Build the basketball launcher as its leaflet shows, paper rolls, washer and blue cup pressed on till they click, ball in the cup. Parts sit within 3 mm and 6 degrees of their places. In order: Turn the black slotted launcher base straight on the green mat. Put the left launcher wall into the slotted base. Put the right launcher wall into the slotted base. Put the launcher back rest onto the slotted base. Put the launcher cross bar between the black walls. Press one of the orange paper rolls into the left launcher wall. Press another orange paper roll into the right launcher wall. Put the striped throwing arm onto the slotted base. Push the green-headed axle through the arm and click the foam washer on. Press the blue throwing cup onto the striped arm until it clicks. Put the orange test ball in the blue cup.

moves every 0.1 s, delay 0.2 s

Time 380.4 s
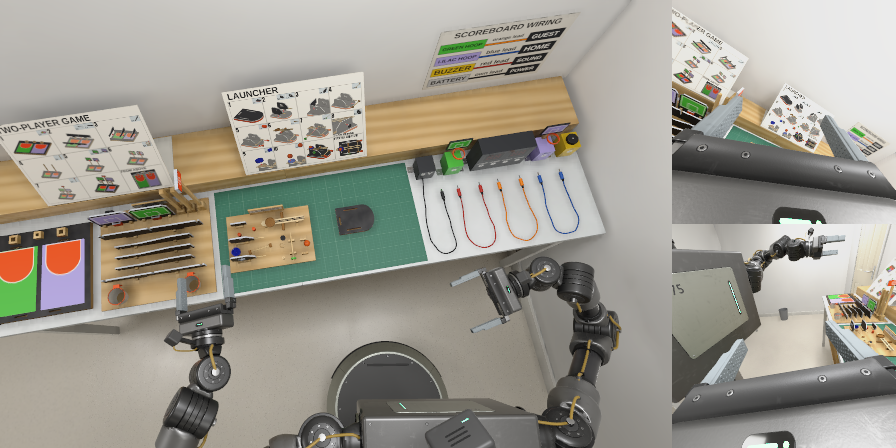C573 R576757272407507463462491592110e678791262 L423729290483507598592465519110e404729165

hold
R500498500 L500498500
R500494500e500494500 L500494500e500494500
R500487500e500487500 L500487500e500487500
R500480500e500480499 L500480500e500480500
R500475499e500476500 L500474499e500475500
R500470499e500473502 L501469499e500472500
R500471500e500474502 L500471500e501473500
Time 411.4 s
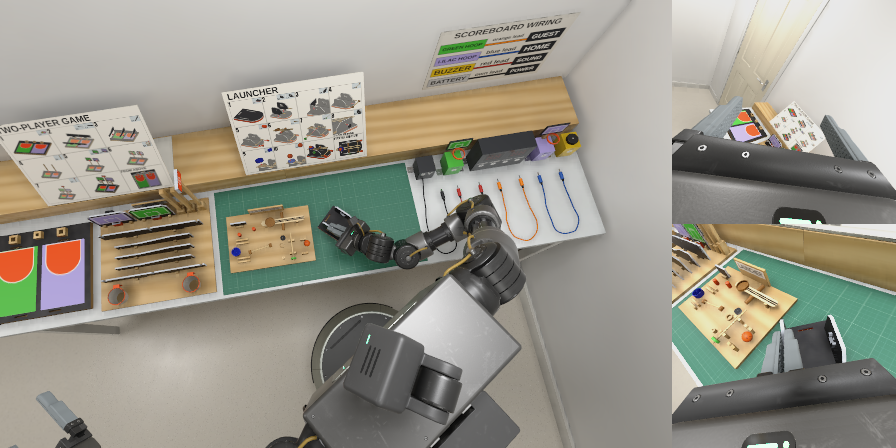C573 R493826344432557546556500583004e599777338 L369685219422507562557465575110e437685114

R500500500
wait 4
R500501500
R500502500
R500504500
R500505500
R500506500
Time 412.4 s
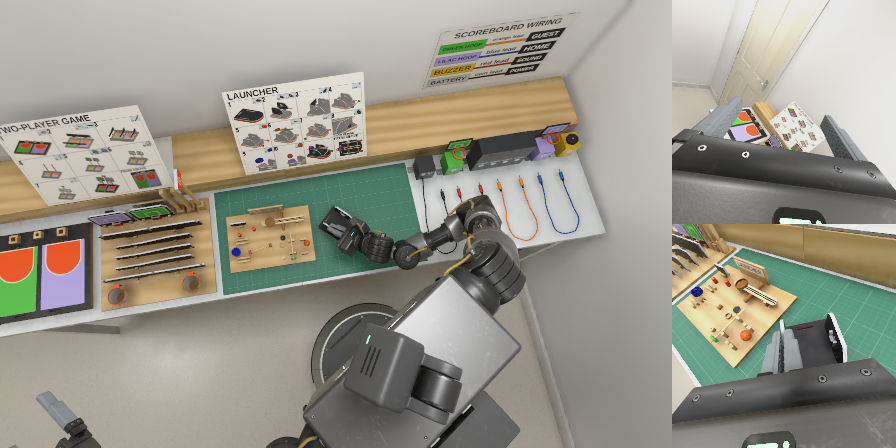C573 R493827344432557546556500583004e599777337 L369685219422507562557465575110e437685114

R500506500
R500505500
hold
hold
R500500500
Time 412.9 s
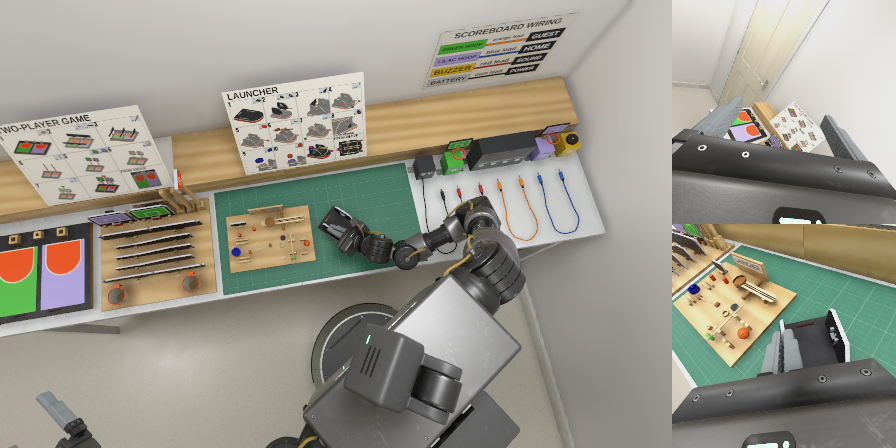C573 R493830344432557546556500583004e599778337 L369685219422507562557465575110e437685114

hold
hold
hold
R500500500500500500511
hold
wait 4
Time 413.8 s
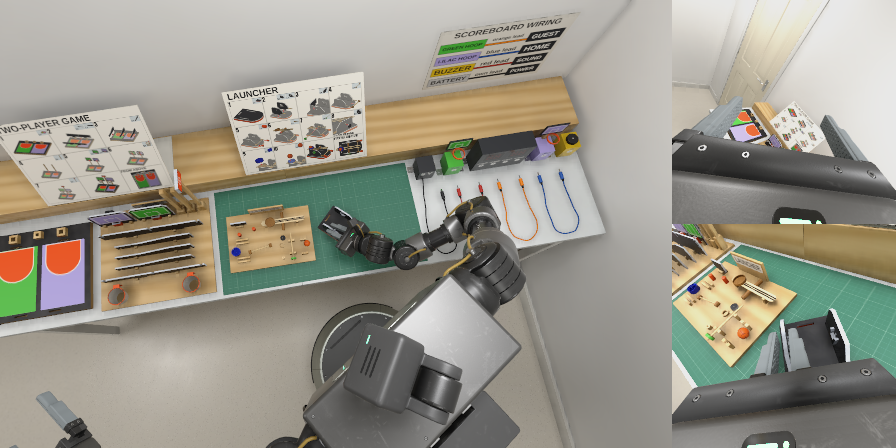C573 R493830344432557546556500583015e599778337 L369685219422507562557465575110e437685114

R500496500500500500504
R499491500
R493484501500498499500
R484479502500496499500
R468479504500491498500
R454481504499487498500
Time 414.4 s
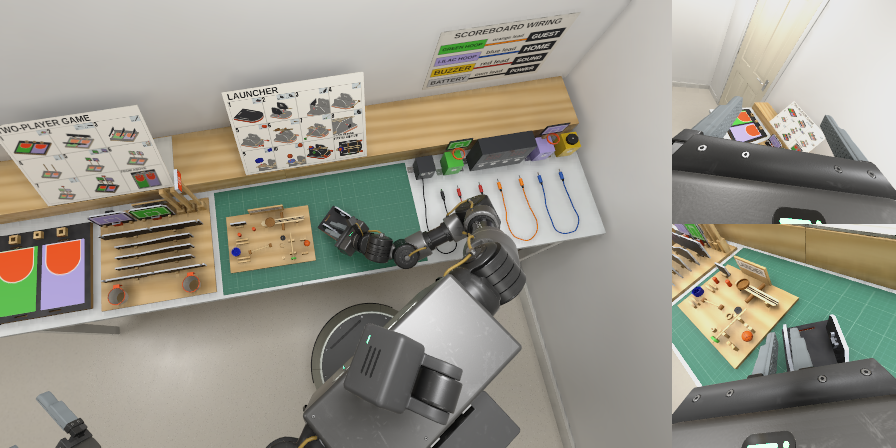C573 R492826344432558545555500584019e599777338 L369685219422507562557465575110e437685114

R442486506499483497500
R436490506499481496500
R432494506499480496500
R431496506498480496500
R433500505498480496500
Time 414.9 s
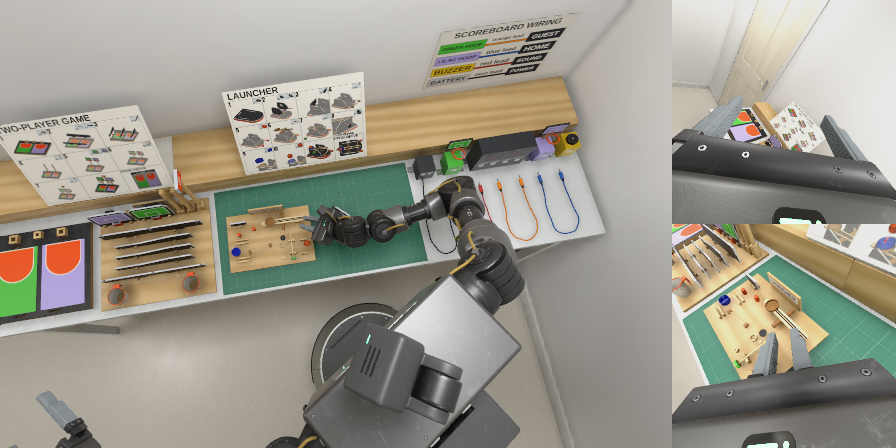C573 R468819346426561528534498594019e585770349 L369685219422507562556465575110e437685114

R433502506498480495500
R434506505499480495500
R436507505499481496500
R444510504499483497500
R454510504499486497500
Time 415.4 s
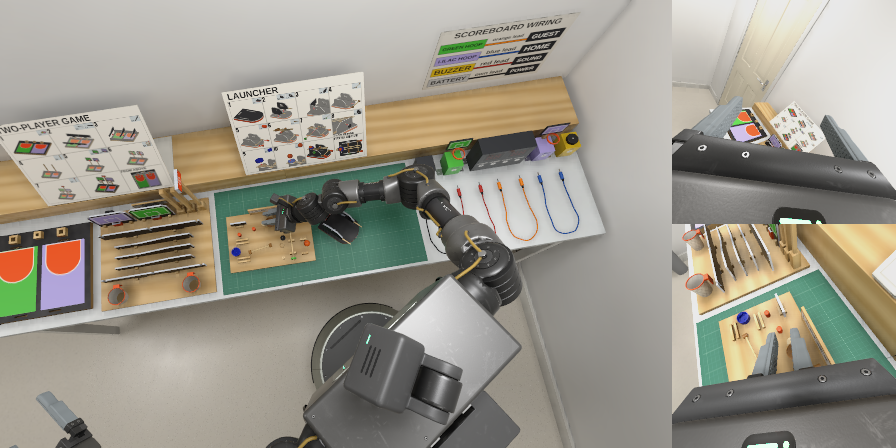C573 R436820349425566503503498600019e554762354 L369685219422507562556465575110e437685114

R469509503499490498500
R482507501500494499500
R493505501
hold
hold
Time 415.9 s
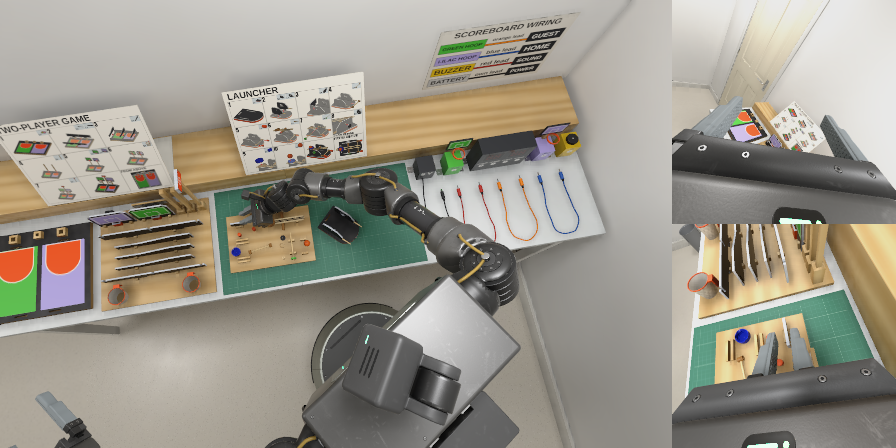C573 R419824350428568489485500599019e528754348 L368686219422507562556465575110e437685114

hold
hold
R498502499
R494504499
R488509498
R484512497
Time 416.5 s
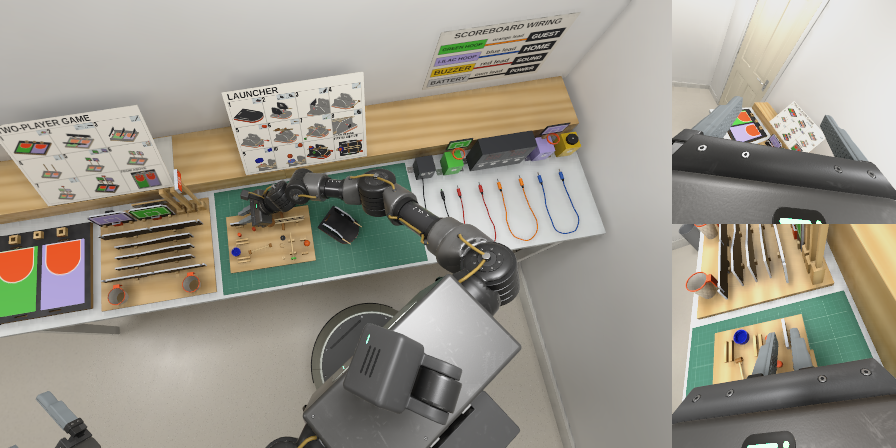C573 R419825350428568489485500599019e526754347 L369686219422507562557465575110e437685114

R483515496500500499500
R485516496
R490518497499501499500e462493458
R494513500500501500500e469496460
R496506503e482501471
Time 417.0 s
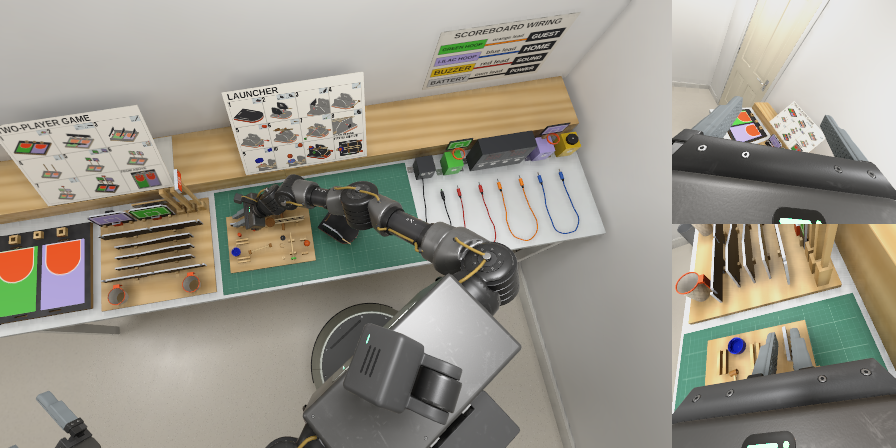C573 R412830349428568489485500599019e513752335 L368686219422507562556465575110e437685114

R497501502e494504484
R499502500
R500501499
R501501500500500500500
hold
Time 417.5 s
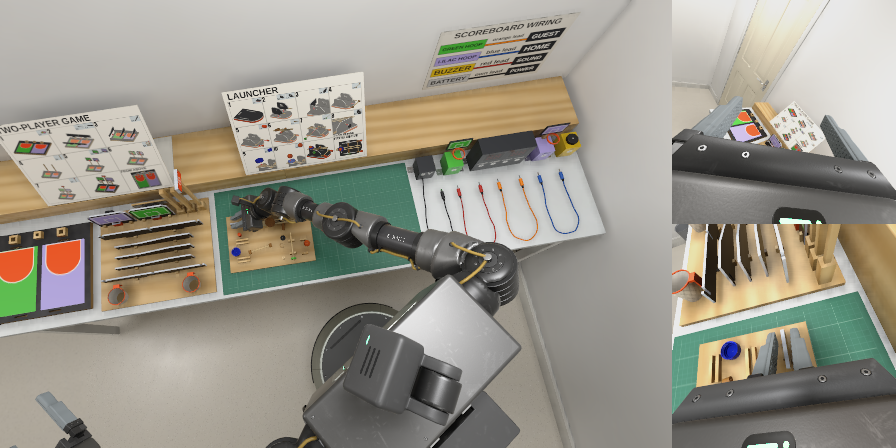C573 R410834349428569489485500599019e505752323 L368686219422507562556465575110e437685114

R500500500
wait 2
R500500500500500500481
hold
R500500500
hold
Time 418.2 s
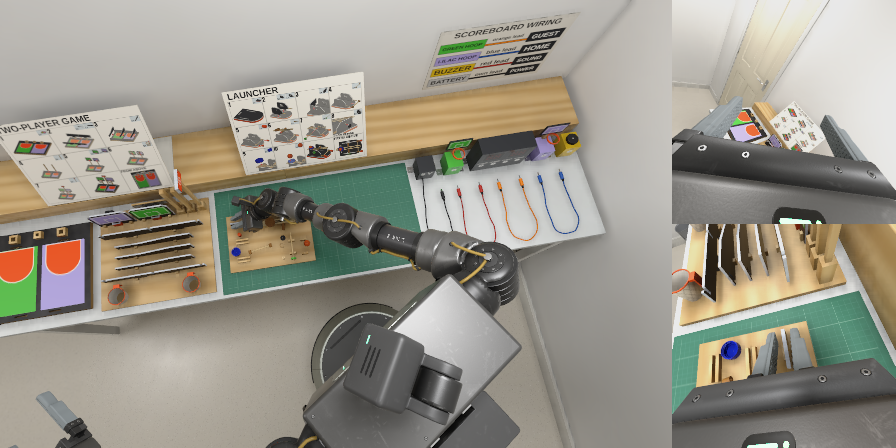C573 R410834349428569489485500599019e505752323 L369685219422507562557465575110e437685114

hold
hold
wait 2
R501499501e505497514
R501493501e512492529
R503483501500499500500
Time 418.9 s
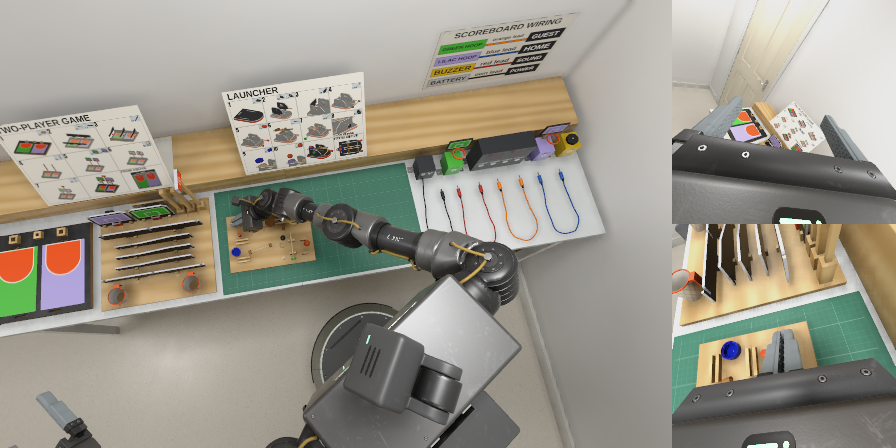C573 R410834349428569489485500599004e505752323 L369685219422507562557465575110e437685114

R506472501500497500500
R518466501500494500500
R530464501499491500500
R545469501499486500500
R556477502499482500500
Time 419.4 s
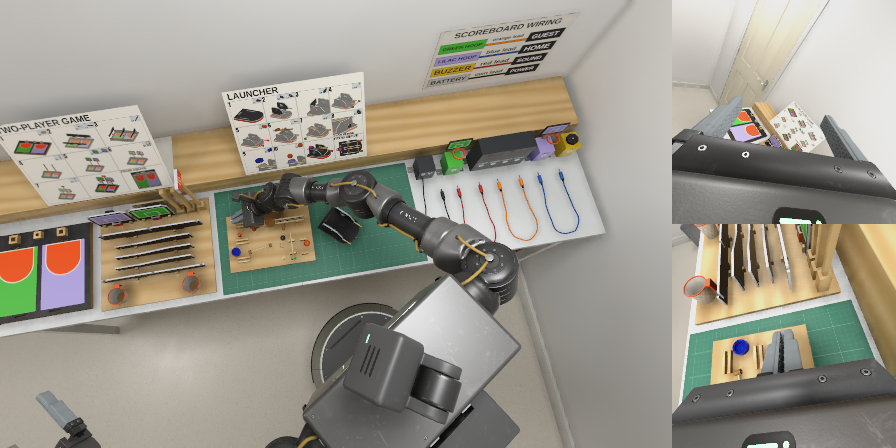C573 R414824349429569487481499598004e515747343 L368686219422507562557465575110e437685114

R565486503499480500500
R569491504499479500500
R572496503499478499500
R572500503499477499500
R572503503499478499500
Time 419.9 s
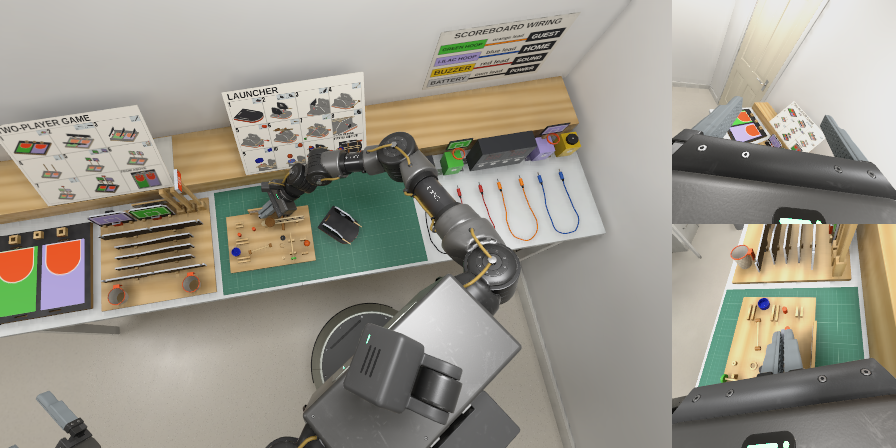C573 R441815351435568467455499589004e539737364 L369685219422507562557465575110e437686114

R571506503499478500500
R570510503499479499500
R566513504499480499500
R555519504500484499500e513494504
R542525503500487500500e504501500
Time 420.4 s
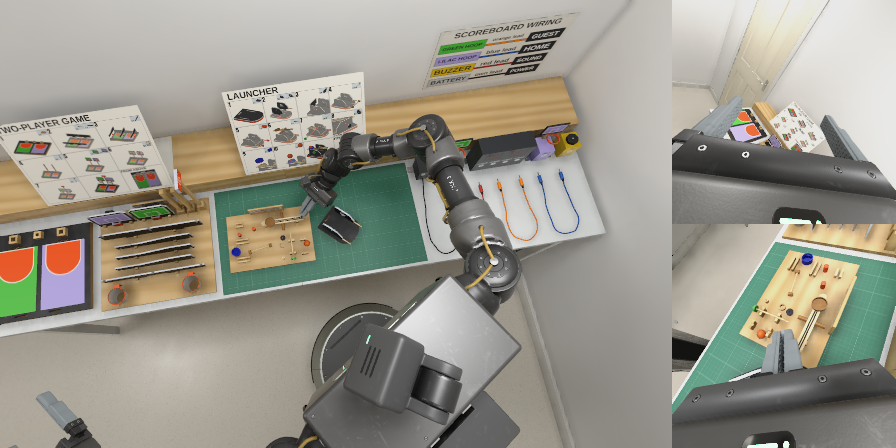C573 R474817352450569447427499569004e558730373 L369685219422507562557465575110e437686114

R526528501500492500500
R513527500
R505522500500499499500
R502515501
R500507500
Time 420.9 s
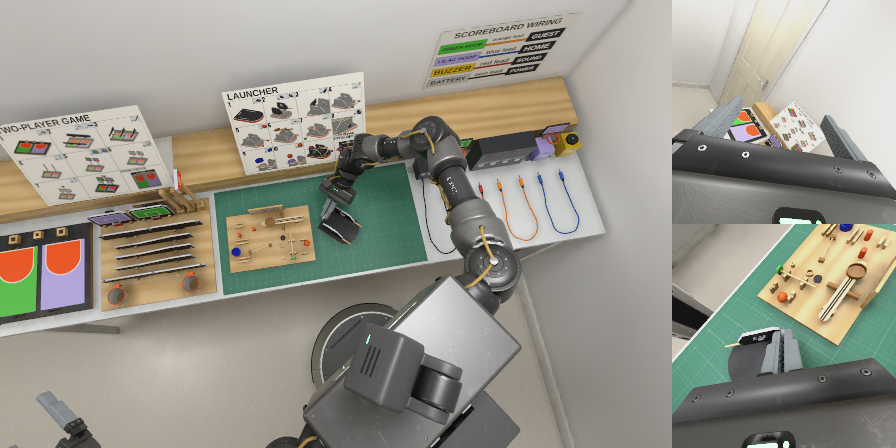C573 R488828353459569440418500557004e560732373 L369686219422507562557465575110e437685114

R500503500
hold
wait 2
R500501500
R500503500
R500504500
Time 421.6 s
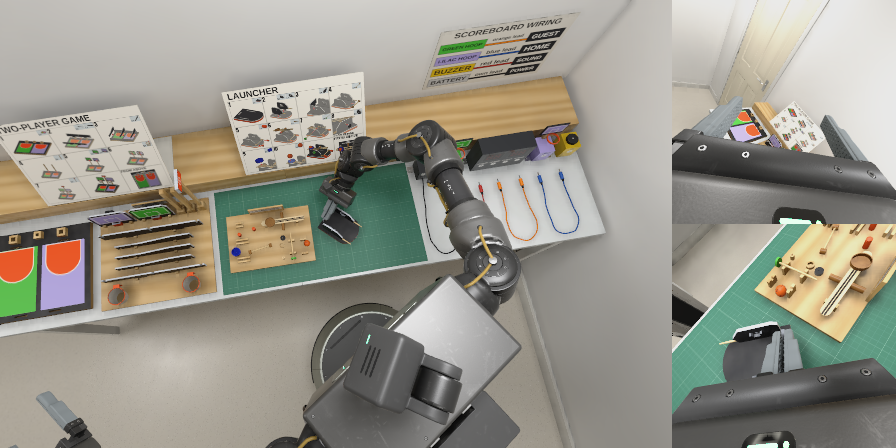C573 R489831353459569440418500557004e559735372 L369686219422507562557465575110e437685114

R500504500499499500500
R500503500
R500502499500500500500
hold
hold
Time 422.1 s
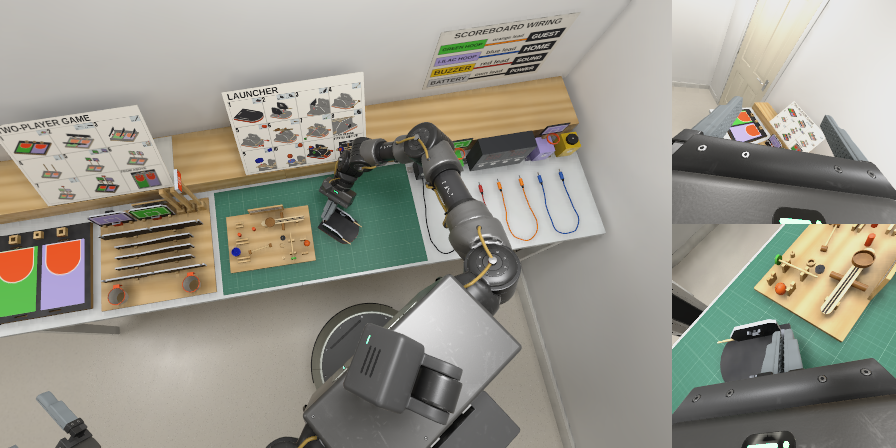C573 R488832353460568439417500556004e557736371 L369685219422507562557465575110e437685114

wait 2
R501500501
hold
R501502501
R500504500
R500506499
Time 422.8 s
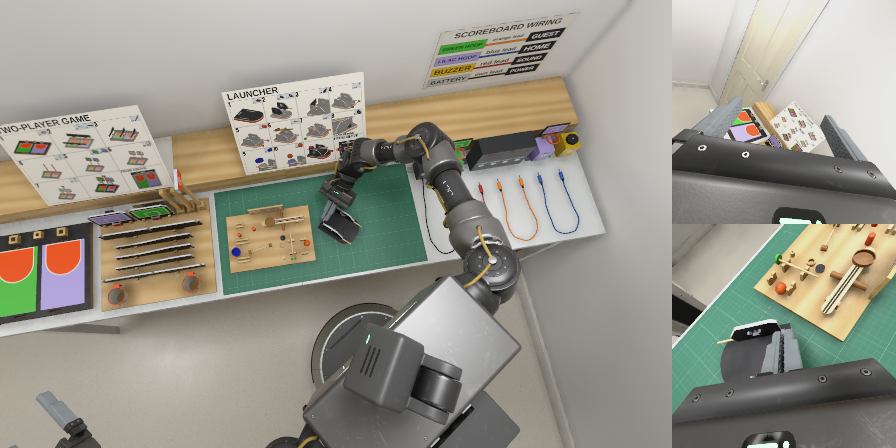C573 R489832353459569440417500556004e558736371 L369686219422507562557465575110e437685114

R500506499
R501507500
hold
R500502501
hold
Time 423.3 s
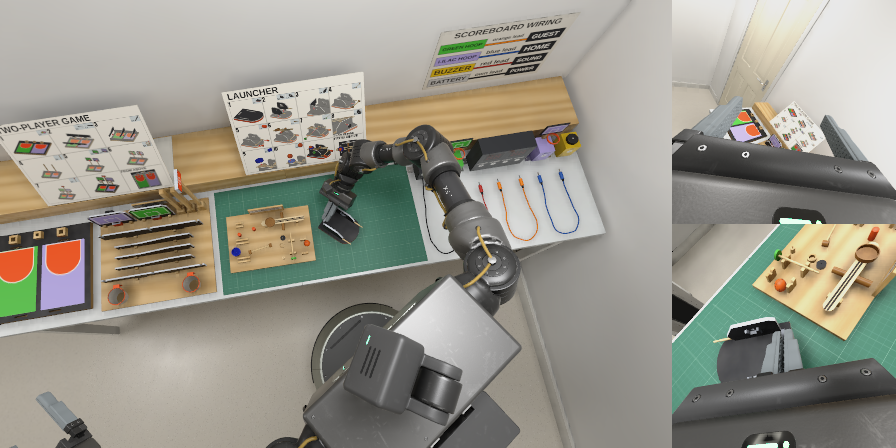C573 R489835353459569440417500556004e557738370 L369686219422507562557465575110e437685114

hold
hold
R500500500500500500510
R500500500500500500508
hold
hold
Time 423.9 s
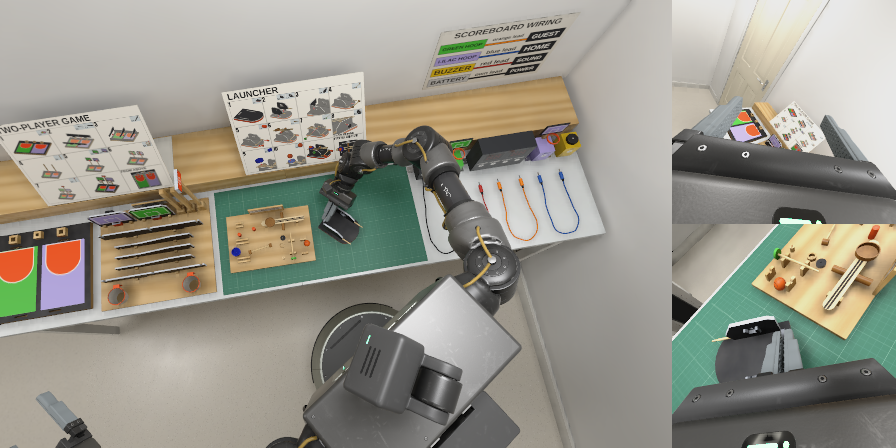C573 R489835353459569440417500556004e557738370 L369686219422507562557465575110e437685114

hold
hold
R500496500
R499490500
R495480498500502500500
R489472495500504500500
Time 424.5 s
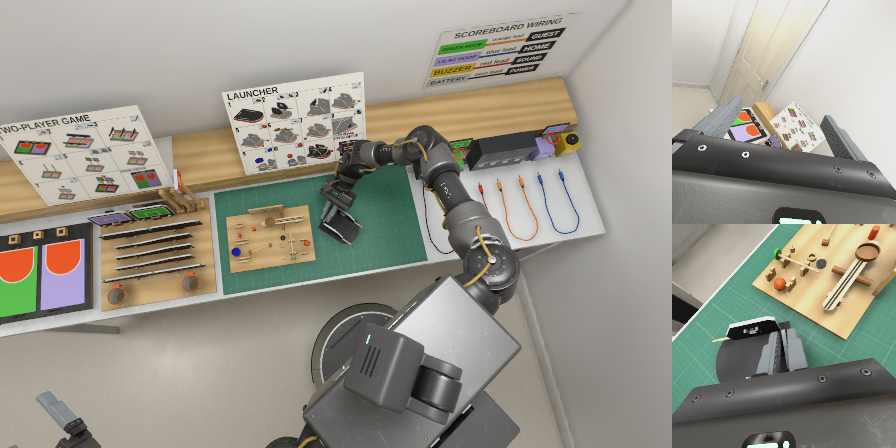C573 R489835353459569440417500556012e557738370 L369686219422507562557465575110e437685114

R477468489500508500500
R465470484500512500500
R452477477499517501500
R444485474499521501500
R440494472499523501500
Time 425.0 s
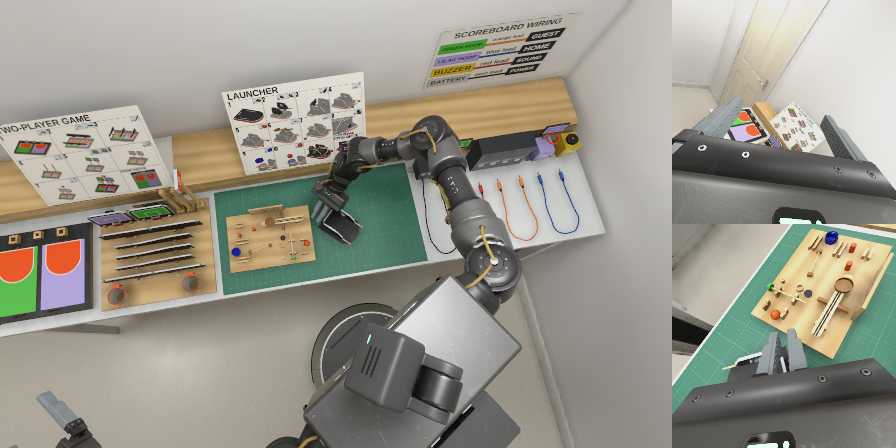C573 R479822349452569445425500566012e560732373 L369685219422507562557465575110e437685114

R439500472500523501500
R441507473500522501500
R446513475500520501500
R457520480500516501500
R467522485500513501500
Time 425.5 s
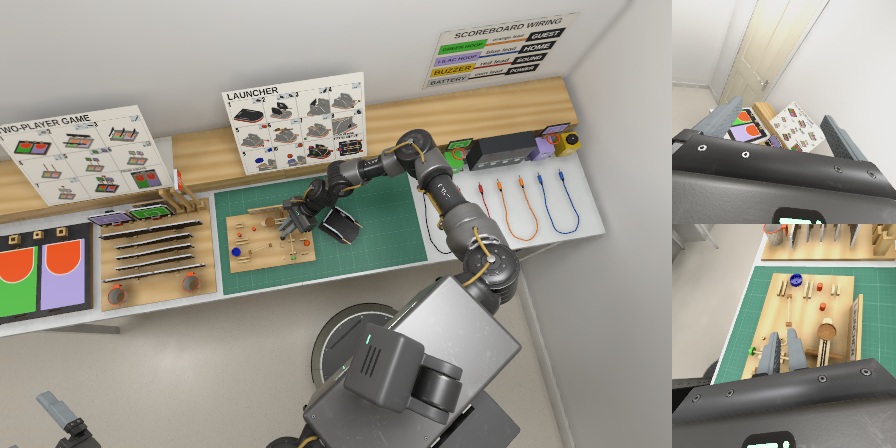C573 R451821336435568464452500588012e552740368 L369685219422507562557465575110e437685114

R480520491500508501500
R489515496500505501500
R496509499
hold
hold
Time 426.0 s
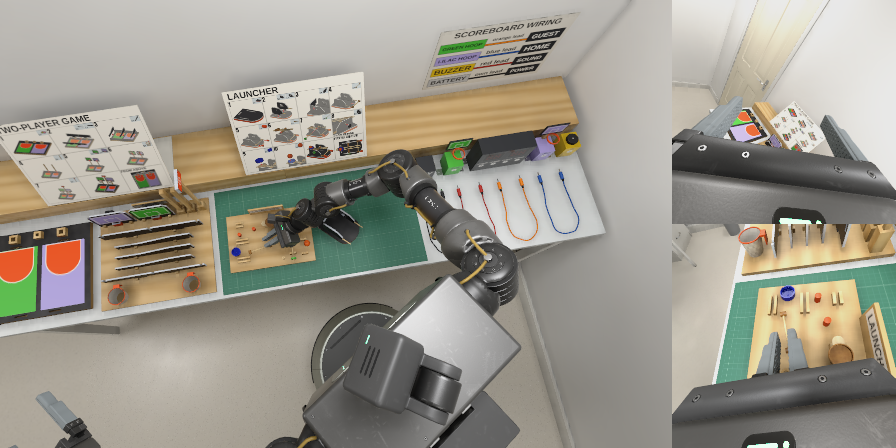C573 R439829331430567475466500594012e542750359 L368686219422507562557465575110e437685114

hold
R498502499500500500506
R495505498
R489509496
R485512495
R483514494500500499500
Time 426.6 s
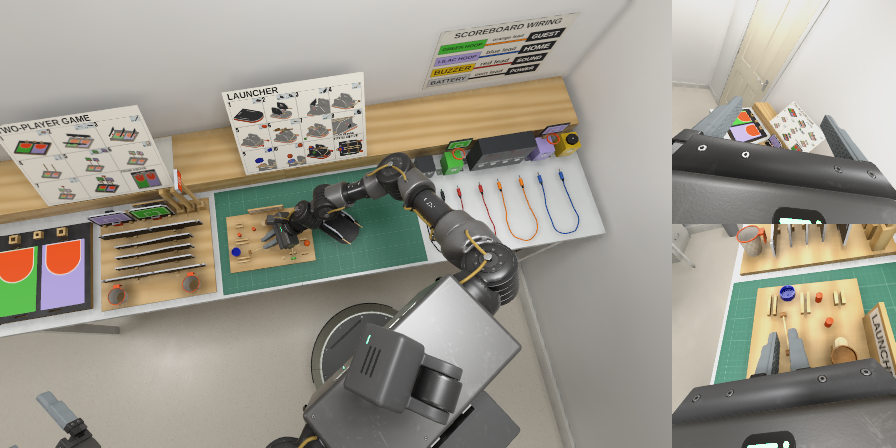C573 R438831330430566475467500594018e540751357 L369685219422507562557465575110e437685114

R485515494
R490515496
R494513497
R497509499
R499506500
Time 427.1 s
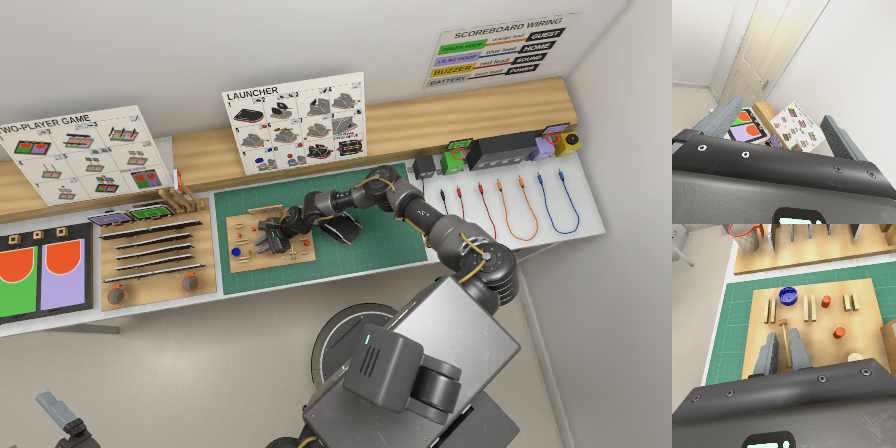C573 R431837328430567475466501594018e532755350 L368686219422507562556465575110e437685114

hold
hold
R500500500
hold
hold
R500500500500500500482
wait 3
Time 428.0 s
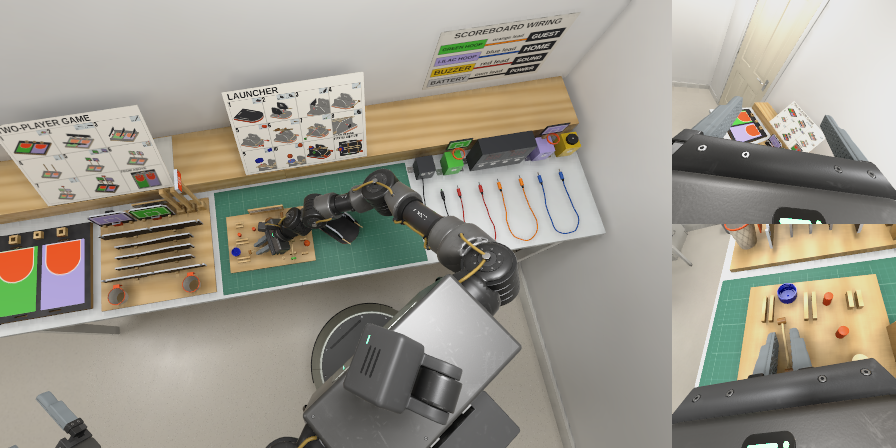C573 R431840328430567475467500594018e531757348 L369685219422507562557465575110e437685114

hold
hold
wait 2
R500496500
R501490500
R504479501500499500500
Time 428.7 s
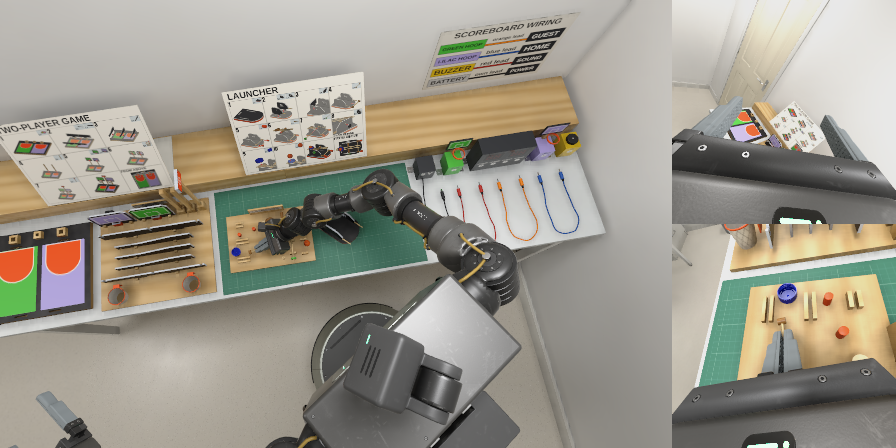C573 R431840328430567475467500594003e531757348 L369685219422507562557465575110e437685114

R510470501500498500500
R522463502500495500500
R536462502500492500500
R551467504500489500500
R563476505500487500500
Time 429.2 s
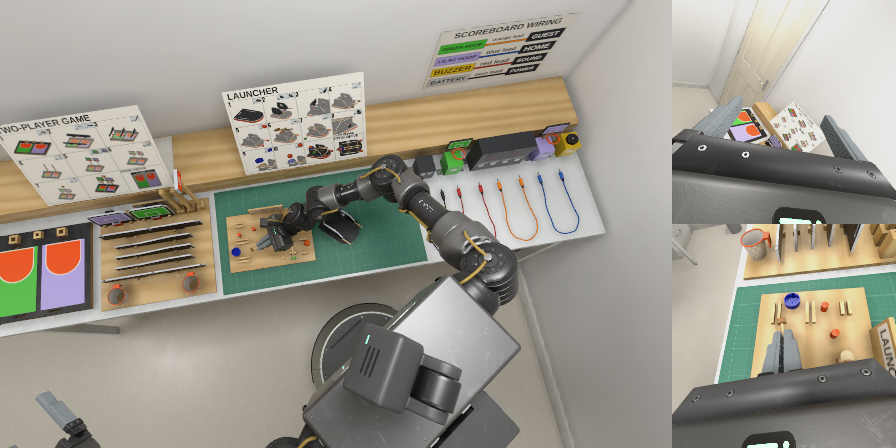C573 R436828328431567473463500593003e536751355 L368686219422507562557465575110e437685114

R572486506499485500500
R576491506499483500500
R577496506499483500500e553478519
R577500506500483500500
R578504506500483499500
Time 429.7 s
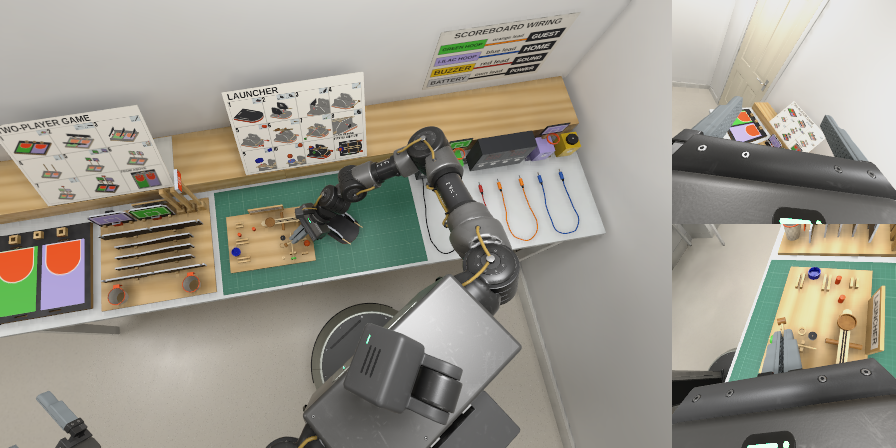C573 R467818330439567459444499583003e560740370 L369685219422507562557465575110e437686114

R577506506500483499500
R575512506499484499500
R568517506499485500500
R557525505499488500500
R543531504500491500500
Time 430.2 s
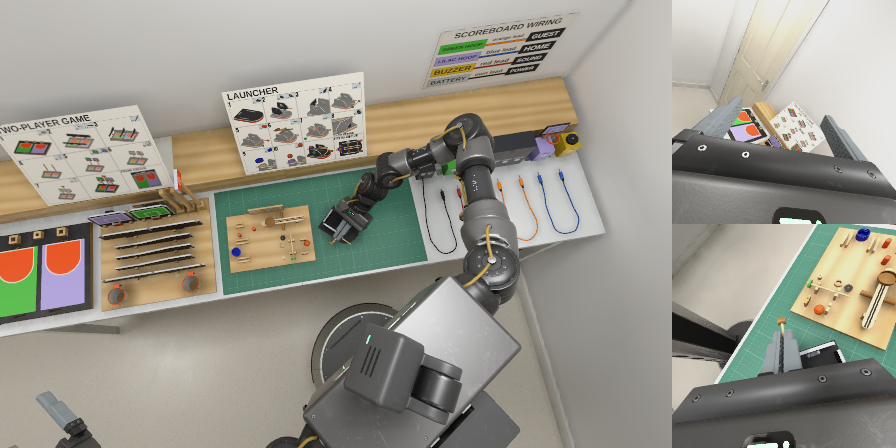C573 R502821333451568445425500566003e582732374 L369685219422507562557465575110e437686114

R527534502500494499500
R515532501
R506524500
R502515500
R500507500
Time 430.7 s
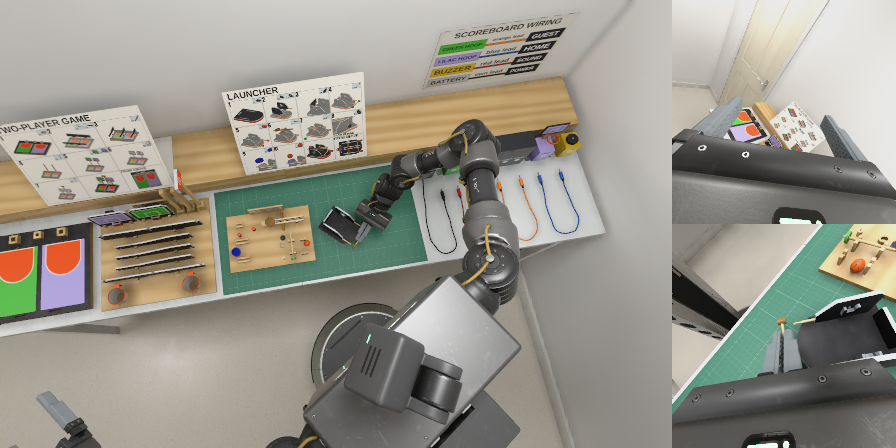C573 R517835335458567439417500556003e586736372 L369685219422507562557465575110e437686114

R500503500
hold
hold
R498500501
R497499502
R495499503501500501500
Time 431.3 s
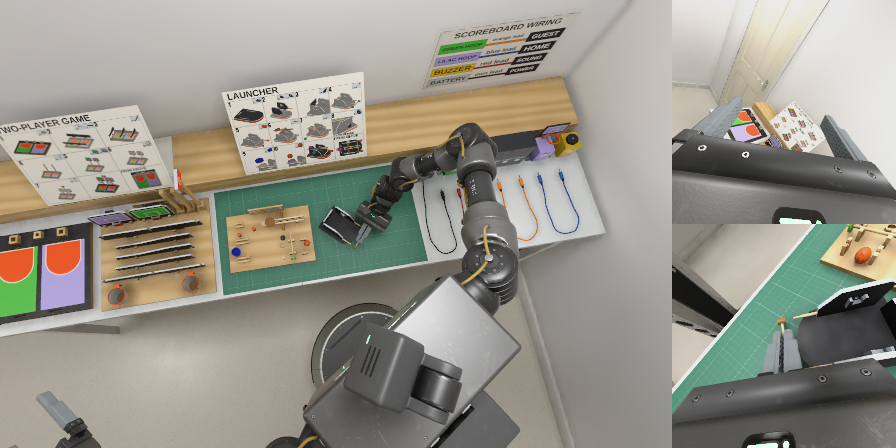C573 R518838335458568439418500557003e585738371 L369685219422507562557465575110e437686114

R496499503
R497500502
hold
hold
hold
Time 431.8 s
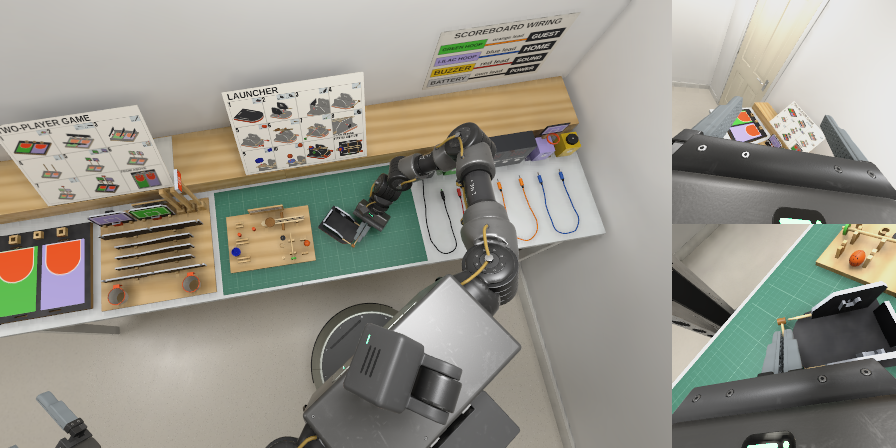C573 R516838336458568440418499557003e584738372 L369685219422507562557465575110e437686114

hold
R500499501
R498499502
R497499503
R495500503
R494500504
R493500504
R493500504
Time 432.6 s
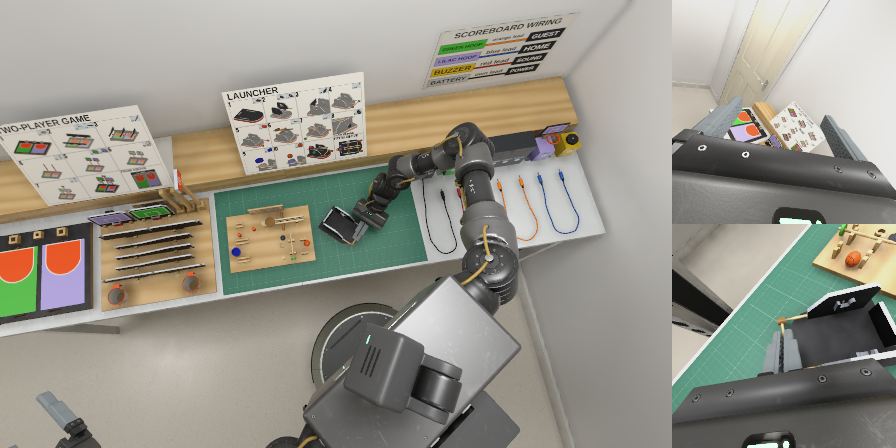C573 R515837337458568440418499557003e584738372 L369685219422507562557465575110e437686114

R493500505
R493500506
R492500506
R492500505
hold
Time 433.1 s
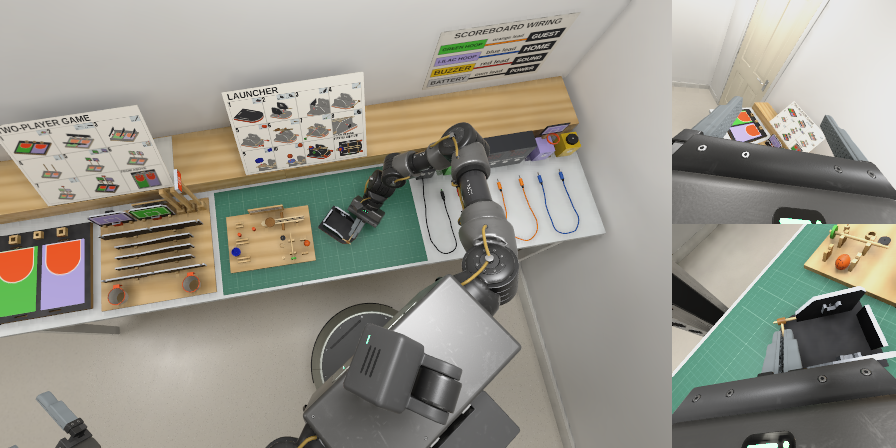C573 R511837339458568440418499557003e581738372 L369685219422507562557465575110e437686114

R498500501
hold
hold
R500500500500500500510
hold
hold
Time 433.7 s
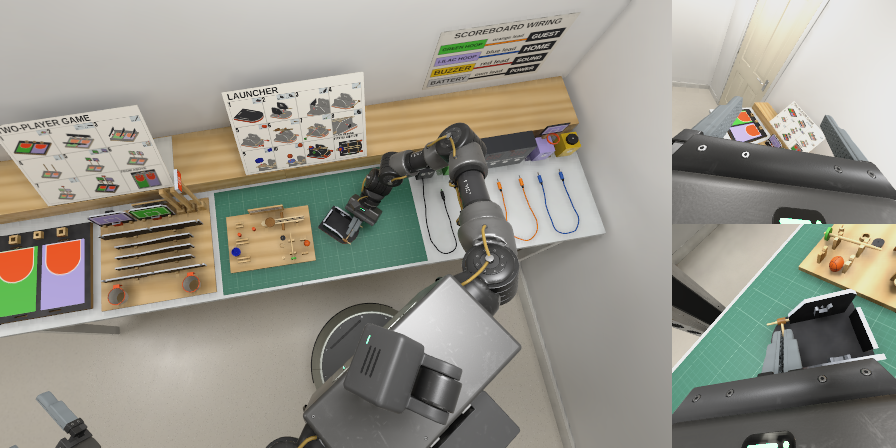C573 R509837340458568440418499557003e579739372 L369685219422507562557465575110e437686114

hold
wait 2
R501495500
R500489500
R495478501500502500500
R488469500500504500500
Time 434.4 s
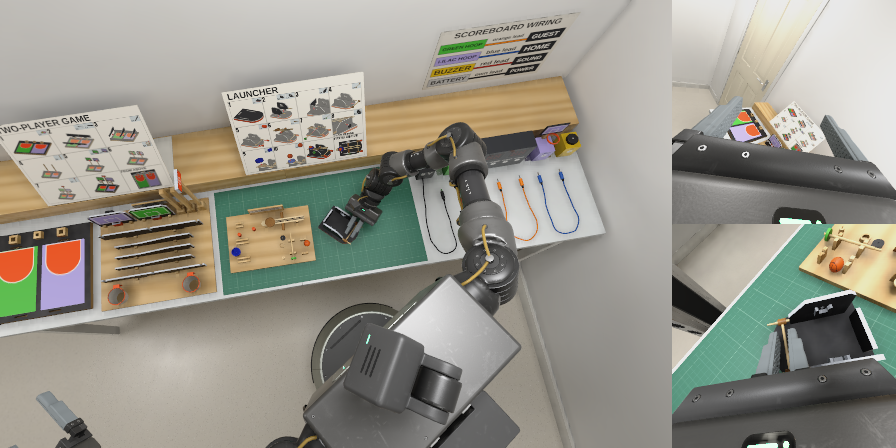C573 R510837340458568440418499557013e579738372 L369685219422507562557465575110e437686114

R474464501499509501500
R460466502499514501500e500489503
R443473503499521502500e490499501
R433481504499524502500e482508498
R426489504498527502500
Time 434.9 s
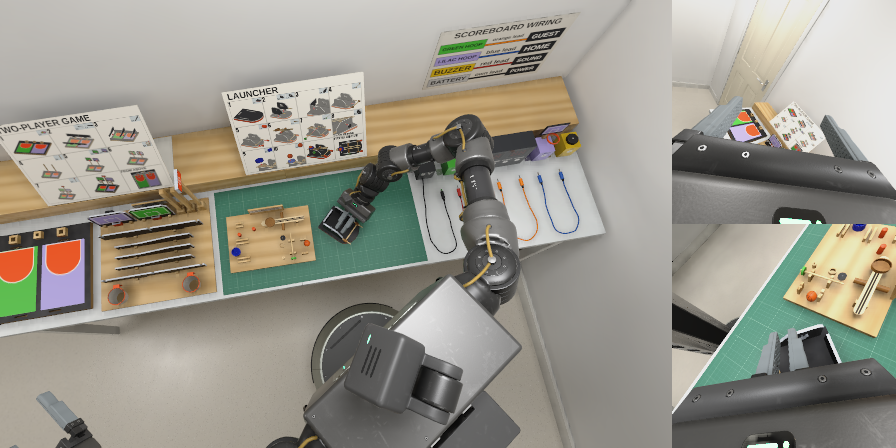C573 R499822341450567446426499567013e582732374 L369685219422507562557465575110e437686114

R424494506498528502500
R424500506499529503500
R425504506499529503500
R428509505499528503500
R434513506499526502500
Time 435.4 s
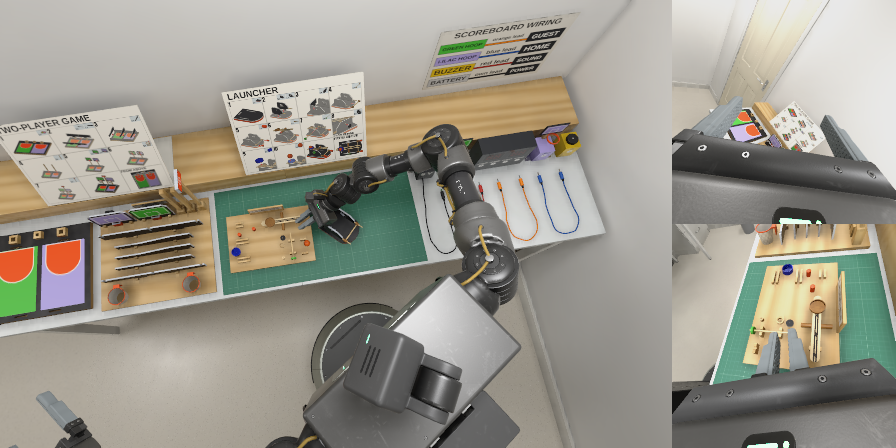C573 R464819343429564471461499592013e569740371 L369685219422507562557465575110e437686114

R446519505500521502500
R458522504500517501500
R474520502500511501500
R486515501500506500500
R496509501501503500500
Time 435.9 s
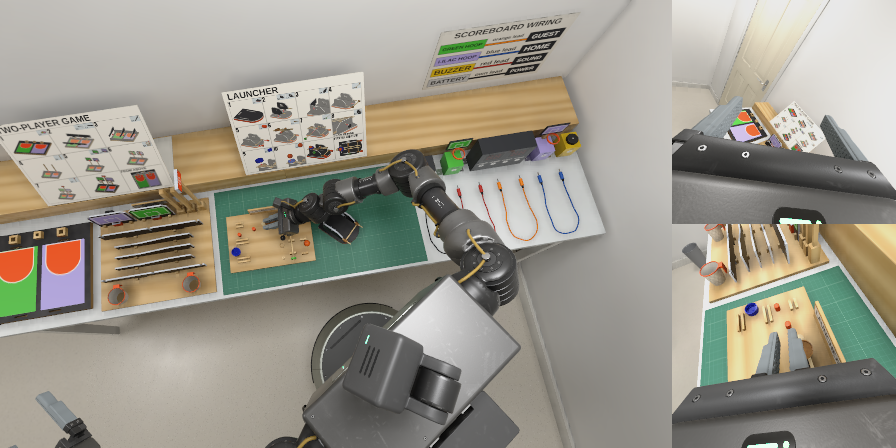C573 R438826345421562496495500600013e549753360 L368686219422507562556465575110e437685114

hold
hold
hold
R497503500500500500513
R493505500
R488509500
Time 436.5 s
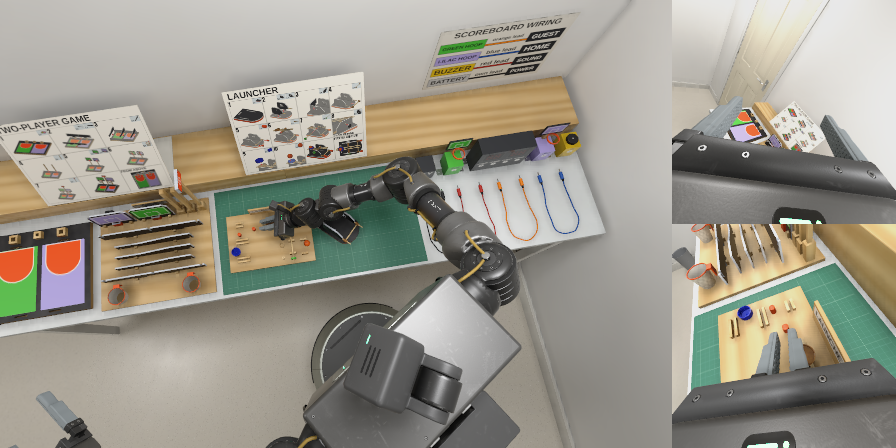C573 R435829346421562500499500600013e545756356 L369685219422507562557465575110e437686114

R484512499
R483515500
R484515499
R489514500
R493512500
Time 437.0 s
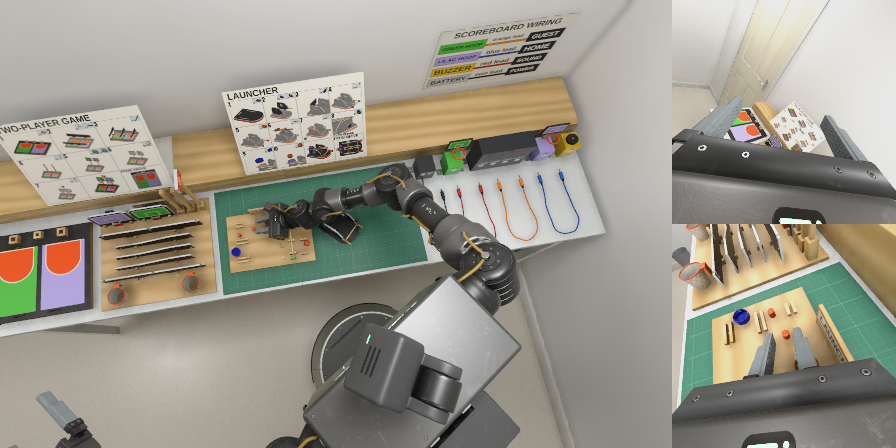C573 R430833346421562499499500600026e539758351 L369685219422507562557465575110e437686114

R497509501
R498506500
R500504500
hold
hold
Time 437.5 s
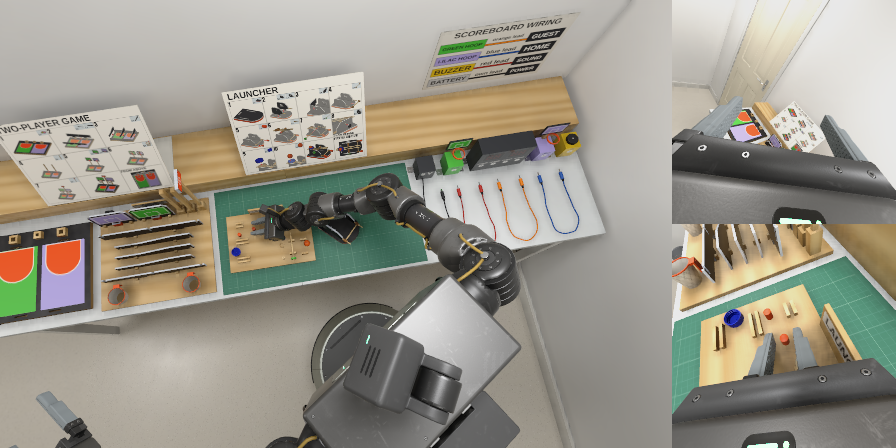C573 R426839346421561499499500600026e534761346 L369685219422507562557465575110e437686114

hold
R500500500500500500474
hold
hold
hold
hold
